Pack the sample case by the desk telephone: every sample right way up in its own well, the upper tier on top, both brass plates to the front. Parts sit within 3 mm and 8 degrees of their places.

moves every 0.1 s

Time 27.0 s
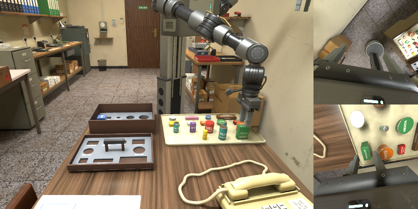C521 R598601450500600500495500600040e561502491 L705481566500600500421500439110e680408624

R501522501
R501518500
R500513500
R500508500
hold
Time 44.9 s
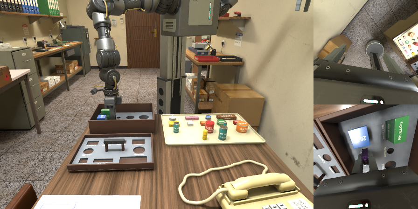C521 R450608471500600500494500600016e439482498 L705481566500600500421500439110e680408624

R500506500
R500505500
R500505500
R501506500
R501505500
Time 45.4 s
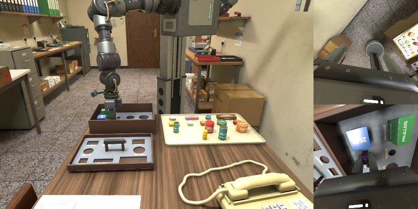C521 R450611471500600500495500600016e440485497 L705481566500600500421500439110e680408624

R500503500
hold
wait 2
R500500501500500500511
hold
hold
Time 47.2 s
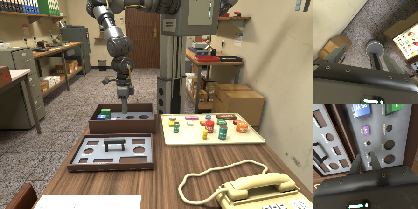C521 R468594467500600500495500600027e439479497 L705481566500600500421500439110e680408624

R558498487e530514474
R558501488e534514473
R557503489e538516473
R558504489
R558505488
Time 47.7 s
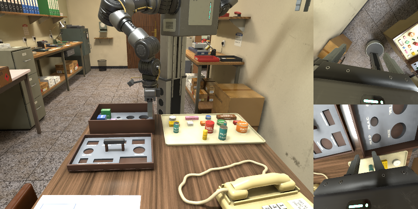C521 R497594461500600500495500600036e456486484 L705481566500600500421500439110e680408624

R558505488
R558504488
R557504488
R556504489
R558505488
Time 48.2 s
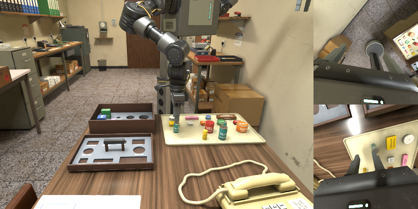C521 R524597455500600500495500600036e480494475 L705481566500600500421500439110e680408624

R557505488
R556504488
R550503490
R537503493
R524502496
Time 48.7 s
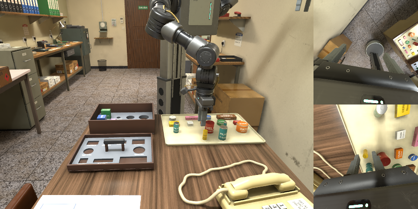C521 R551599449500600501495499600036e506498472 L705481566500600500421500439110e680408624

R512501497
R505500498
hold
hold
hold
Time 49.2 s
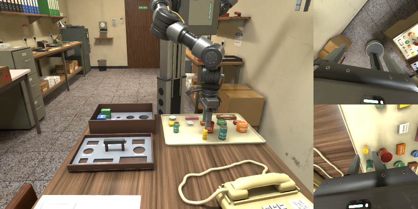C521 R556599448500600500495500600036e510499472 L705481566500600500421500439110e680408624

R500507500
R500516500
R499524501
R499526501
R500522500
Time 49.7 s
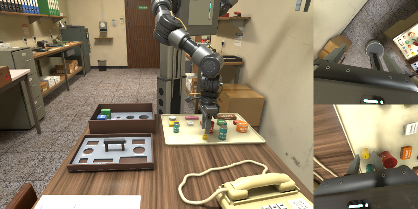C521 R556609448500600500495500600036e513504474 L705481566500600500421500439110e680408624

R500516500
R501509500
R499506501
hold
R500501500
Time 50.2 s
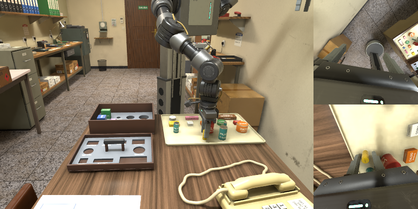C521 R556613448500600500495500600036e515507475 L705481566500600500421500439110e680408624

hold
R500500500500500500475
hold
hold
hold
hold
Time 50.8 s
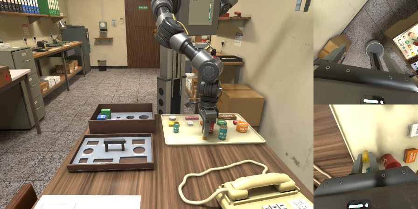C521 R556613448500600500495500600019e515507475 L705481566500600500421500439110e680408624

hold
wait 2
R500489500
R498477501
R491464503
R481458508
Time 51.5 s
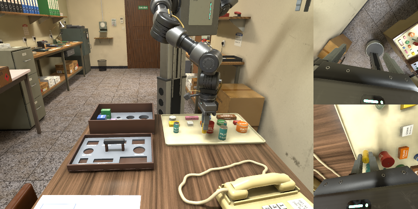C521 R554603449500600500495500600019e510502473 L705481566500600500421500439110e680408624

R468461513e454472493
R458469517
R451480520
R448487521
R448493521
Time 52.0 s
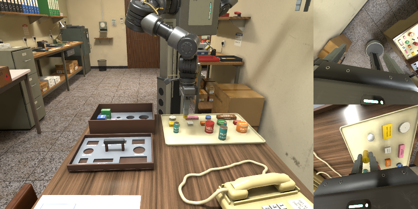C521 R531590458500600500495500600019e483491473 L705481566500600500421500439110e680408624

R448496521
R447499522
R447500522
R448501522
R447501522
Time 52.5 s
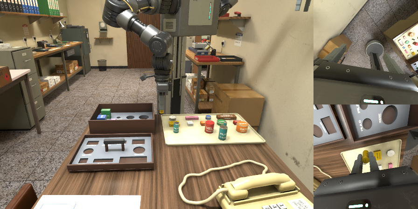C521 R508590468500600500495500600019e459487483 L705481566500600500421500439110e680408624

R447501522
R448501521
R448501521
R447501521
R447500522
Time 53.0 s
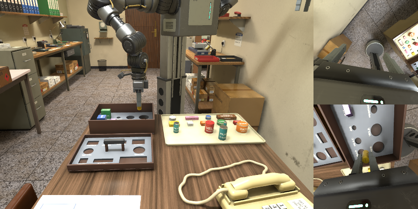C521 R478591480500600500494500600019e439479497 L705481566500600500421500439110e680408624

R447500522
R449500521
R452501519e480482525
R461501515e485486520
R474500511e491492513
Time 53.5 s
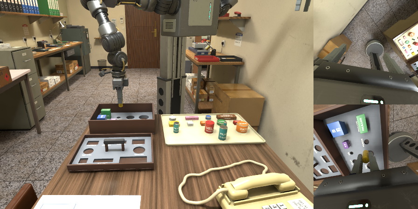C521 R455591490500600500494500600019e428469510 L705481566500600500421500439110e680408624

R485499506e495496507
R492500503
R497500501
hold
hold
hold
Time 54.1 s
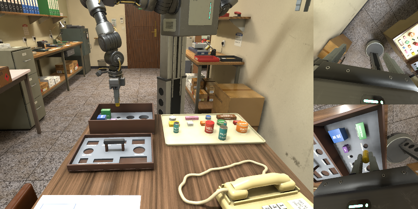C521 R452591491500600500495500600019e427468512 L705481566500600500421500439110e680408624

R500508500
R500518500
R500527500
R500531500
R501526500
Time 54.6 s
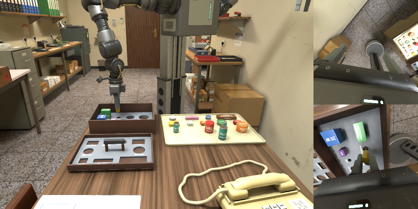C521 R451601491500600501495499600019e431474506 L705481566500600500421500439110e680408624

R501519500
R500510500
R500505500
R500502501
hold
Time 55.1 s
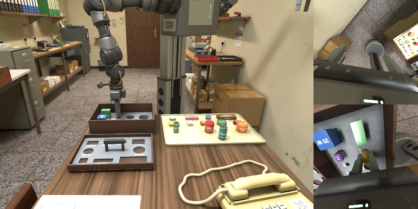C521 R452607491500600500495500600019e434478503 L705481566500600500421500439110e680408624

hold
hold
R500501500
R500503500
R500505500
R500506500
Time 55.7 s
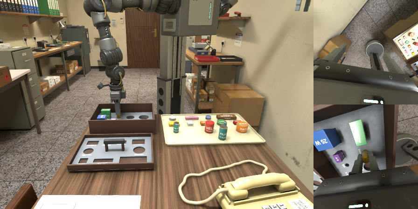C521 R452608491500600500495500600019e435479502 L705481566500600500421500439110e680408624

R500506500
R500506500
R500506500
R500506500
R500505500
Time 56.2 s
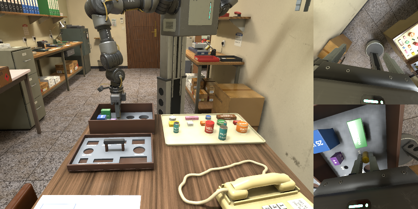C521 R452611491500600500495500600019e436481500 L705481566500600500421500439110e680408624

R500503500
hold
hold
hold
R500500500500500500511
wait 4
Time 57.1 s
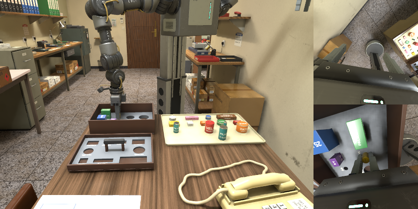C521 R452612491500600500495500600019e437482500 L705481566500600500421500439110e680408624

hold
hold
hold
R501494500
R501483500
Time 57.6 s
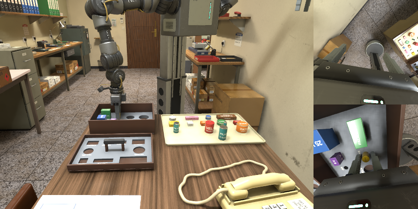C521 R452610491500600500495500600030e437481500 L705481566500600500421500439110e680408624

R508471499
R520462497
R536463494
R548473491
R556484490
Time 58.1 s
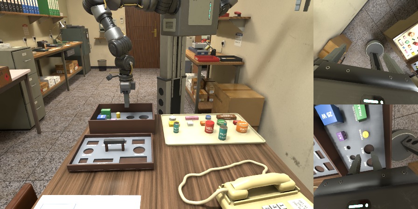C521 R464595489500600500495500600030e433474504 L705481566500600500421500439110e680408624

R559492489
R559498489
R558501489
R558502490e539520468
R558503490e545518468
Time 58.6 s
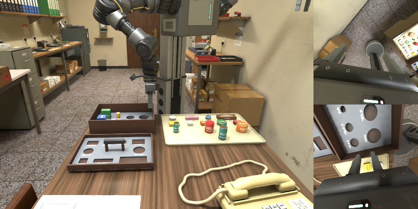C521 R497594483500600500495500600030e447484490 L705481566500600500421500439110e680408624

R559503490
R559504490
R558504490
R559503490
R558503490
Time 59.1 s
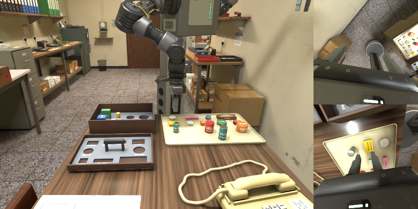C521 R527596477500600500495500600030e473492477 L705481566500600500421500439110e680408624

R557504490
R558504490
R558503490e557505491
R559503490e558505495
R558503489
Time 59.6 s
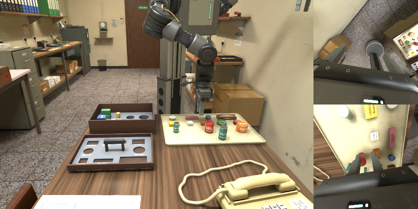C521 R557598472500600501495499600030e502497471 L705481566500600500421500439110e680408624

R557503490
R557503490
R550503491
R538502493
R524501496
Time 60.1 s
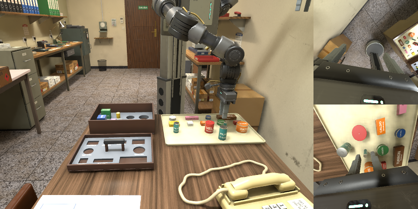C521 R581599467500600501495499600030e528500474 L705481566500600500421500439110e680408624

R514500498
R506500498
hold
hold
hold
R500507501
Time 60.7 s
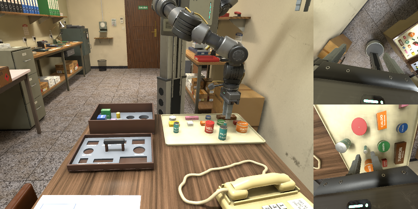C521 R584599467500600500495500600030e532500476 L705481566500600500421500439110e680408624

R500515501
R500523501
R499525500
R499521500
R500514500
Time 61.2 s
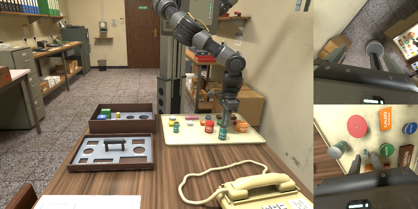C521 R584609467500600501495499600030e535506479 L705481566500600500421500439110e680408624

R500509499
R500506500
hold
hold
R500500500499500500478
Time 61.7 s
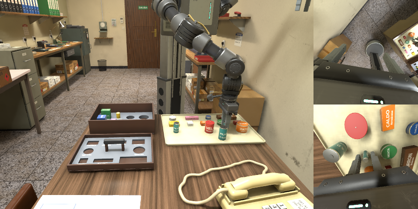C521 R584612467500600500495500600030e536508480 L705481566500600500421500439110e680408624

hold
R500500501500500500500
hold
hold
R500499500
R500499500500500500494
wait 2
